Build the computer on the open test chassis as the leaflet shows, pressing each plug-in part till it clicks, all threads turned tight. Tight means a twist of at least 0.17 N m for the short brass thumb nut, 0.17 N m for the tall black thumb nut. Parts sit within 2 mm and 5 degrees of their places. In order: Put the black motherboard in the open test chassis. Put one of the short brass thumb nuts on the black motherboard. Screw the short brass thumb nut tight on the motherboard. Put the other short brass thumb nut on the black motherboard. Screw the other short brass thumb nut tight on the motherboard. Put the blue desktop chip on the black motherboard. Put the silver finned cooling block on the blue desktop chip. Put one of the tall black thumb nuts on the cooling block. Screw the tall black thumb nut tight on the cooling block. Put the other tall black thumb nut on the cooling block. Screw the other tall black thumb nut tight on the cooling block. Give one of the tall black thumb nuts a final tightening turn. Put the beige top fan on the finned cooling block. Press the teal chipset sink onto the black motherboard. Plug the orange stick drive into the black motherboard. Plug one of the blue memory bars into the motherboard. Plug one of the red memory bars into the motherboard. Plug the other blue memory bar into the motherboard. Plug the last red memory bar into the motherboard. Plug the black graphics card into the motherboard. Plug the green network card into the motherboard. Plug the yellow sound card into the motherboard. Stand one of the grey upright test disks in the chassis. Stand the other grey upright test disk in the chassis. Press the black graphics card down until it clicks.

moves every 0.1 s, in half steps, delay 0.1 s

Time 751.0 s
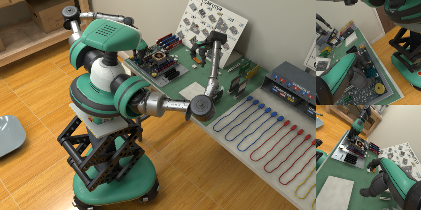C547 R547727544500600499456501590070t515504624i523589625m507589625r490541567l479539560e541714451 L466762590496599490439505579019t515476624i515429626m507455563r490457556l478458551e373712626

L500502500t500502500i500499500
Lt500503500i500499500
Lt500507500i500495500m500501504r500502502l500500501
L500498500t500505500m500502507r500501504l501503503
L500496500i500497500m500501509r501503505l501501503
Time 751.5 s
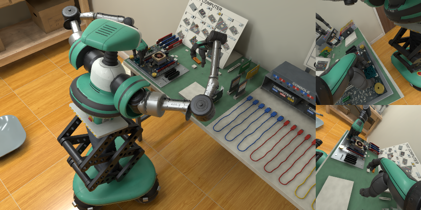C547 R546727544500600499456501590070t515504624i523589625m507589625r490541567l479539560e541714451 L466763590496599490439505579026t515481624i515425626m507456565r490458557l478458552e373712626

L500492500r500501506l501502505
L500488500m500499504
L499482498r500499503l500501504
L499468498m500500502r500500502
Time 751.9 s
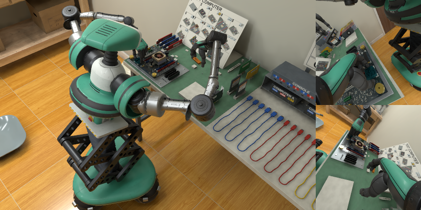C547 R546727544500600499456501590070t515504624i523589625m507589625r490541567l479539560e541714451 L466761590496599491439505579028t515483624i515423626m507456573r490460564l478461557e373711626

L498454501r500500502
L498438501l501500501
L497430499
L499434498501500502500
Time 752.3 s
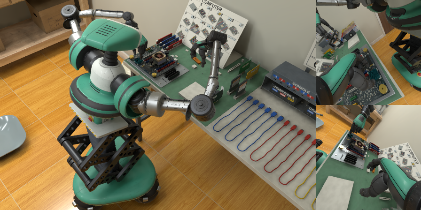C547 R546727544500600499456501590070t515504624i523589625m507589625r490541567l479539560e541714451 L466751590496599491439505579028t515483624i515423626m507457574r490460566l479461559e373708625

L499444498
L499462498
L498476501
hold
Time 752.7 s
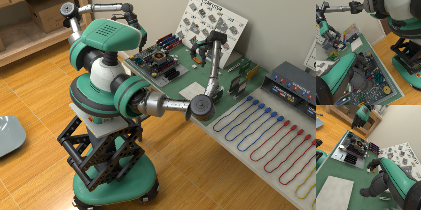C547 R546727544500600499456501590070t515504624i523589625m507589625r490541567l479539560e541714451 L466741590495599491439504579028t515483624i515423626m507457574r490460566l479461559e374705624

L500496500
hold
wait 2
L499498503499498498500
L499496509501496497500
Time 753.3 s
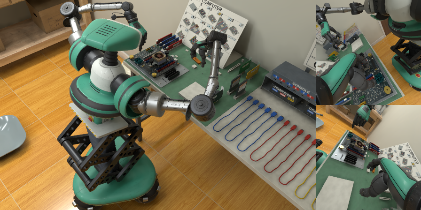C547 R546727544500600499456501590070t515504624i523589625m507589625r490541567l479539560e541714451 L466740590495599491439504579028t515483624i515423626m507457574r490460566l479461559e374705624

L502494516500494496500
L502492523499490492500e483506494
L502488529500488489500e476510492
L502484533500486487500e473512491
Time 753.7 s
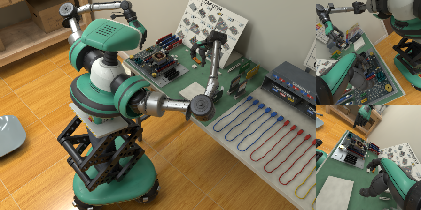C547 R547727544500600499456501590070t515504624i523589625m507589625r490541567l479539560e541714451 L466738595501600491434508575028t515483624i515423626m507457574r490460566l479461559e370707623

L502484540499484485500e473518491
L502482544498482484500e473522491
L503480548497480480500e470528490
L504476550496480478500e470530490
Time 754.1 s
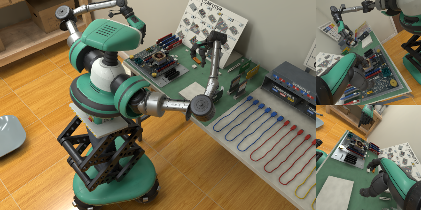C547 R546727544500600499456501590070t515504624i523589625m507589625r490541567l479539560e541714451 L468735602512599490428516567028t515483624i515423626m507457574r490460566l479461559e365711621

L504476550495480476500e473538491
L504476550495482474500e478544493
L508476548494482472500e485552495
L511476545494484472500e491552499
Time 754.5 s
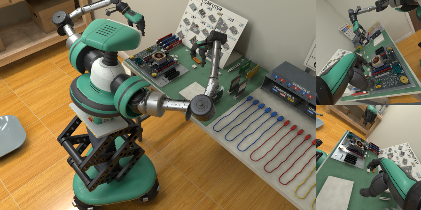C547 R546727544500600499456501590070t515504624i523589625m507589625r490541567l479539560e541713451 L469730613531594489423532556028t515483624i515423626m507457574r490460566l479461559e360720620

Re502502499 L515478539492486473500e499554503
L523476534491490471500
L530474527491492471500
L537470518491496471500
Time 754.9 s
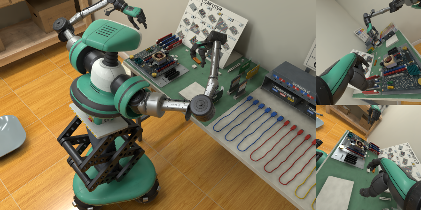C547 R547727545500600499456501590070t515504624i523589625m507589625r490541567l479539560e541714451 L475724621552584486428552546028t515483624i515423626m507457574r490460566l479461559e360727620

L541476508493500475500
L546482498495504481500
L548488486497508486500
L550496473502514493500
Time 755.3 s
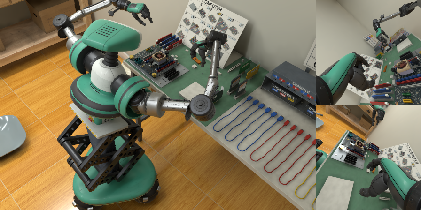C547 R546727544500600499456501590070t515504624i523589625m507589625r490541567l479539560e541714451 L483720621563576482436563544028t515483624i515423626m507457574r490460566l479461559e362715621

L547506461505518502500
L544516453510522509500
L540522448515524516500e558452517
Re502498499 L533526447519524521500
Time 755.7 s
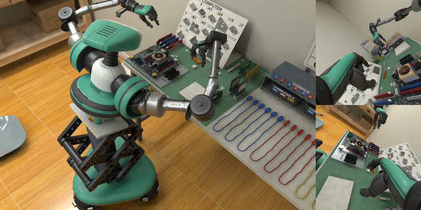C547 R547727545500600499456501590070t515504624i523589625m507589625r490541567l479539560e541713451 L494722612555580478441557558028t515483624i515423626m507457574r490460566l479461559e373709625

L528524449522522524500
L522530455524520525500
L520524463526518524500
L516520468526516522500
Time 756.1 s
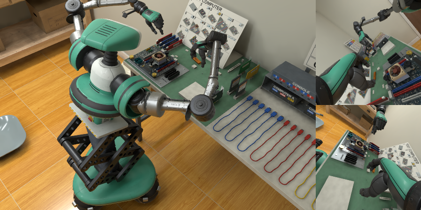C547 R547727544500600499456501590070t515504624i523589625m507589625r490541567l479539560e541713451 L498728604540590484443538573028t515483624i515423626m507457574r490460566l479461559e385696625

L511516472525512521500
L509512478524510519500
L506510483523508517500
L505508490520506514500
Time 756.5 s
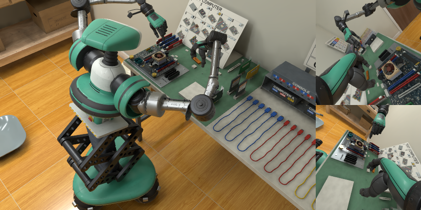C547 R546727544500600499456501590070t515504624i523589625m507589625r490541567l479539560e541713451 L499732599524597500446514583028t515483624i515423626m507457574r490460566l479461559e394688622

L502506493515504511500
L500502496512502508500
L501500497508500505500
hold
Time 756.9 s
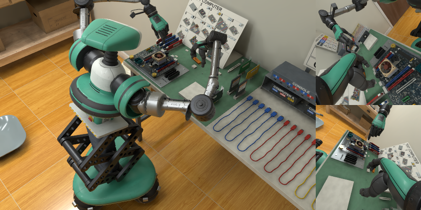C547 R546727544500600499456501590070t515504624i523589625m507589625r490541567l479539560e541713451 L500733598518598508447502585028t515483624i515423626m507457574r490460566l479461559e398683619

hold
hold
hold
L499500498
L499498496
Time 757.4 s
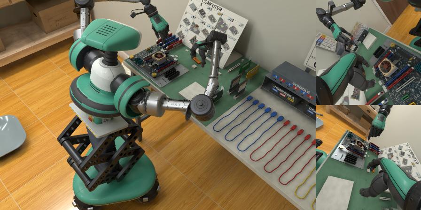C547 R546727544500600499456501590070t515504624i523589625m507589625r490541567l479539560e541713451 L500733598517598508447502585028t515483624i515423626m507457574r490460566l479461559e398683619

hold
L499498498
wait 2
Rm500500501
Rt500498501i499503501m499493499
Rt500493501i496509501m498478490
Rt500487500i493513500m499459469
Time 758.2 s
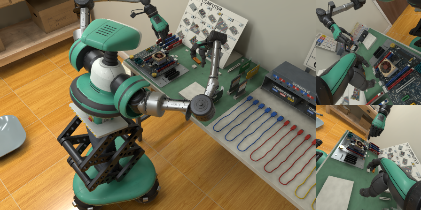C547 R546727544500600499456501590070t515503625i523591626m506585624r490541567l479539560e541713451 L500732598517598508447502585028t515483624i515423626m507457574r490460566l479461559e398683619

Rt500487498i493512498m501464455
Rt501491498m502479463
Ri498503499
Rm500499493
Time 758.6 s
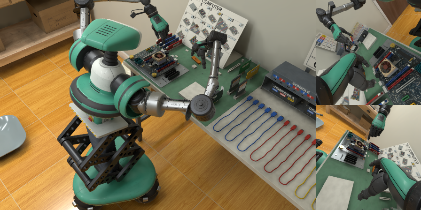C547 R546727544500600499456501590071t515489623i515605624m506543577r490541567l479539560e541713451 L500732598517598508447502585028t515483624i515423626m507457574r490460566l479461559e398683619

Rt500499500
R500498500t500508501i500497501 L500498500
R500490500t500514501i500492501 L500490500
R499480503500502500500t500512501i500489501 L498480501e500506504
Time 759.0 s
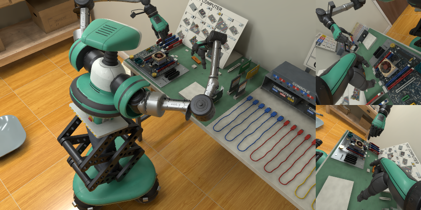C547 R547727544500600499456501590068t515491624i515604624m506543574r490541567l479539560e541713451 L500732598517598508447502585028t515483624i515423626m507457574r490460566l479461559e398683619

R500470511500508500500t500510500i500488500 L490464508500498500500e492510507
R502474523500518500500t500504499i500487500 L480460520499492503500e481518512
R504502545500538500500t500503498i500487500 L456472542497484503500e457526512
R508534566502554499500t500508499i500487500 L434494563494476507500e434534512
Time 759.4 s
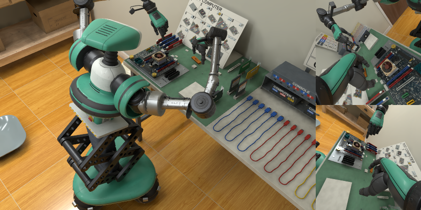C547 R547723549500600499469501595045t515504624i515585625m506543574r490541567l479539560e542711454 L495725602516598509442502582028t515483624i515423626m507457574r490460566l479461559e394687621

R508550578502562499500t500512500i500487500 L417504576495470508500
R508552583502566499500t500512500i500495500 L413504580495468508500
R509556582502570499500t500511500i500496500 L411504581493468509500
R510556584502570499500t500503500i500495500r500500499l500500499 L411504583493468509500
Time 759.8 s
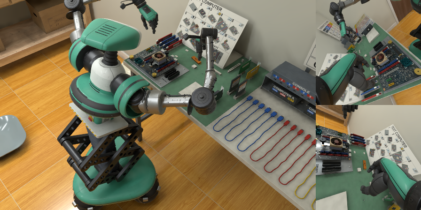C547 R549732563499600499509501600028t515516624i515575625m506543574r490541567l479539560e543709461 L480726616510599507428502569028t515483624i515423626m507457574r490460566l479461559e377696622

R509558586502570499500t501513498i502482497m500500497r500500497l500500498e505482569 L410506585493468509500
R509558586501570497500t500501500i500499500m500501500r500499500l500499500e501478583 L411506583493468509500
R508556584503570497500t500509499i500494499m500500499r500499500l500499500e496480591 L414506579493468509500
R509556582503568497500t499496501i498509501m500500502r500500501l500500501e490484604 L422504572494472507500
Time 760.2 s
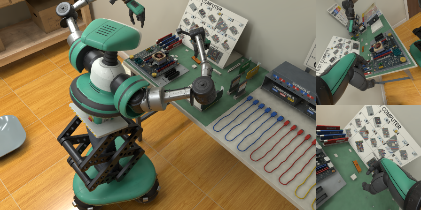C547 R551744581499600499555501584016t516524624i516566624m506544573r490540565l479539559e544706478 L462727632504600503414502551028t515483624i515423626m507457574r490460566l479461559e366708621

R509554576501564497500 L435504561494476507500
R506550568501556497500i499506501 L449500547496482506500
R504554545501538497500 L466500530498488505500
R502552523502520499500 L478500517499492503500
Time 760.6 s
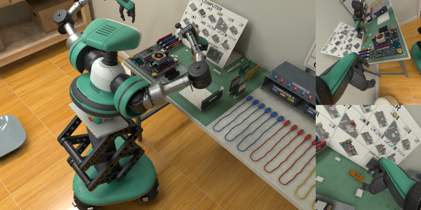C547 R553756596501600500585499552022t515521624i515572625m506543574r490540566l479539559e540706497 L449728645500600499407501536028t515483624i515423626m507457574r490460566l479461559e362715621

R502542506 L491500505
R500526500
R500514500499500498500 L500498500
hold
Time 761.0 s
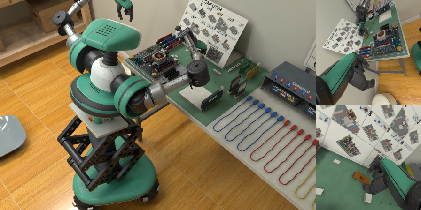C547 R553763597501600500587499550022t515521624i515572625m506543574r490540566l479539560e541709499 L448728645499600498406500535028t515483624i515423626m507457574r490460566l479461559e362716621

hold
hold
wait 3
L499500503
hold
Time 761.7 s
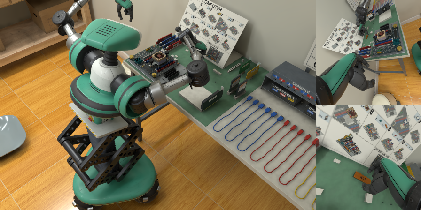C547 R553763597501600500587499549022t515521624i515572625m506543574r490540566l479539560e541709499 L448728646499600498406500535028t515483624i515423626m507457574r490460566l479461559e362716621

hold
hold
R500504500
R498510501
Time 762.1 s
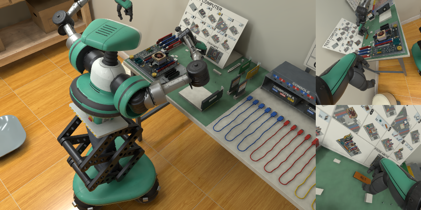C547 R553764597501600500587499549022t515521624i515572625m506543574r490540566l479539560e541709499 L448728646499600498406500535028t515483624i515423626m507457574r490460566l479461559e362716621

R498518501
R498522501
R500522500
R500516500
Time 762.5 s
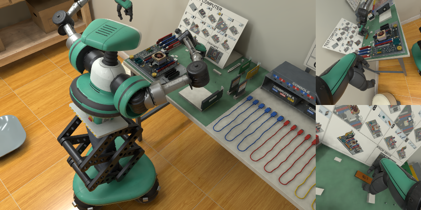C547 R553767597501600500587499549022t515521624i515572625m506543574r490540566l479539560e541711499 L448728646499600498406500535028t515483624i515423626m507457574r490460566l479461559e362716621

Re499496498
hold
hold
Rt500504500i500497500
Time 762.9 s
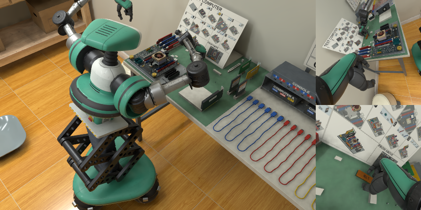C547 R553768597501600500587499550022t515521624i515572626m506543574r490540566l479539560e541710499 L448728646499600498406500535028t515483624i515423626m507457574r490460566l479461559e362716621

R500500500t500506500i500494500
hold
Rt500505500i500494500
R500500500t500505500i500494500
Rt500505500i500494500
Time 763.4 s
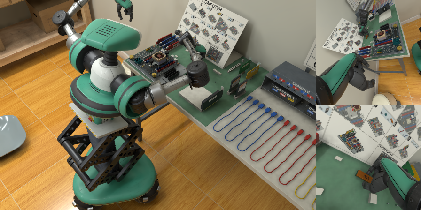C547 R553768597501600500587499550014t515526625i515566626m506543574r490540566l479539560e541710500 L448728646499600498406500535028t515483624i515423626m507457574r490460566l479461559e362716621

Rt500505500i501494500
Rt500501499i500498499
Rt501506498i501494498m500500499
Rt501510497i501490497m500500497r500500497l500500498
Rt501514497i502488497l501500497
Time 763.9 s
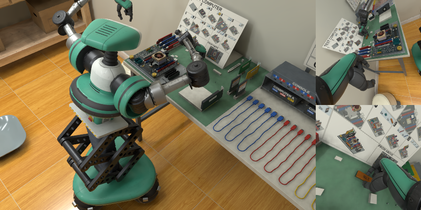C547 R553768597501600500587499549010t515528624i515562625m506544574r490540566l479539559e541710500 L448728646499600498406500535028t515483624i515423626m507457574r490460566l479461559e362716621

Rt501513497m500500497r500500497
Rm500500497r500500497l501501497
Ri502489496m500500497
Rm500500497r500500497l500500498
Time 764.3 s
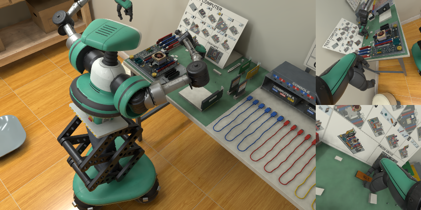C547 R553768597501600500587499549009t515529624i516561626m506544569r491540561l479540555e541710500 L448728646499600498406500535028t515483624i515423626m507457574r490460566l479461559e362716621

R500498500m500500497r500500497l500500498
R500490500
R499478498500498500500m500500497r499501497l500501498
R497466493500488500500
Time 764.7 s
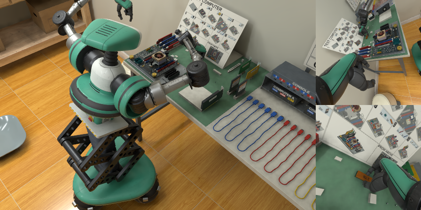C547 R553766597501600500587499550009t515529624i516561625m506544566r490540558l479540553e541710499 L448728646499600498406500535028t515483624i515423626m507457574r490460566l479461559e362716621

R496462484500474500500m500500497l500501498
R493474475500456500500
R492490467501444502500t502513497m500501498r500501499l500501499e517504432
R490498463501436502500
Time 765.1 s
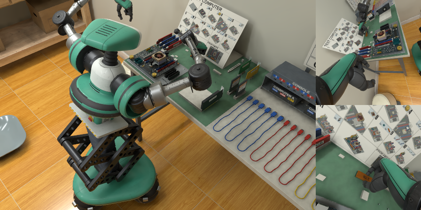C547 R552762593501600500570500572009t515529625i516561625m507544563r490541557l478541551e543709489 L448728646499600498406500535028t515483624i515423626m507457574r490460566l479461559e362716621

R492498460502432499500
R489500459500430500500t501512497r500502499
R490498461500432500500
R490498461501432502500
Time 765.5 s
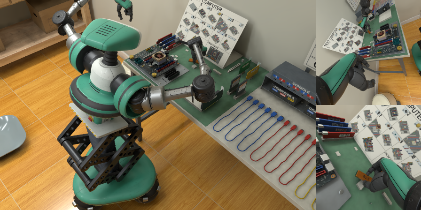C547 R549761585501600500528500596009t515529625i516561625m507545563r490543556l478542551e546714476 L448728646499600498406500535028t515483624i515423626m507457574r490460566l479461559e362715621

R490500461501432502500
R489500459501432502500e502522471
R489500459498430501500e501516487
R490500461498430501500
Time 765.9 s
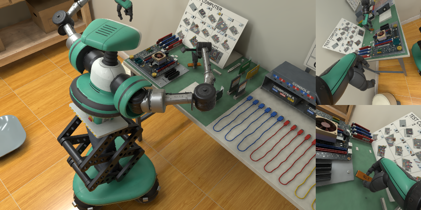C547 R547761577500600501480499598009t515529625i516561625m507545563r490543556l478542551e546719470 L448728646499600498406500535028t515483624i515423626m507457574r490460566l479461559e362716621

R490498461499430503500
R489500459499432503500
R488500462499432503500
R486500463498430501500
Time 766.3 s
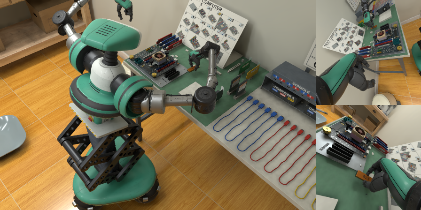C547 R545761569499600501437499578009t515529625i516561625m507545563r490543556l478542551e546723471 L448728646499600498406500535028t515483624i515423626m507457574r490460566l479461559e362715621

R488500462498430501500e501504525
R488500462498432501500e501500525
R488502464498436501500e501500525
R490510467498444501500e500506523
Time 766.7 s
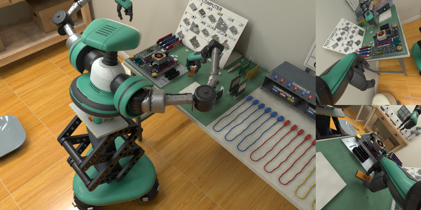C547 R543761561499600501408499540009t515529625i516561625m507545563r490543556l478542551e547724475 L448728646499600498406500535028t515483624i515423626m507457574r490460566l479461559e362716621

R493516475498456501500e501506519
R494522485498474501500
R498524494
R500514500
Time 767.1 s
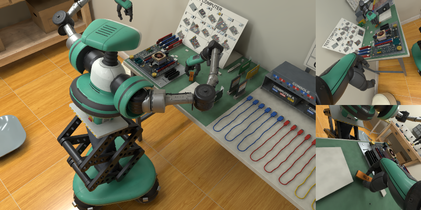C547 R542766558499600500402499520009t515529625i516561625m507545563r490543556l478542551e547725477 L448728646499600498406500535028t515483624i515423626m507457574r490460566l479461559e362716621

R498506501498500501500
R497500499
hold
hold
hold
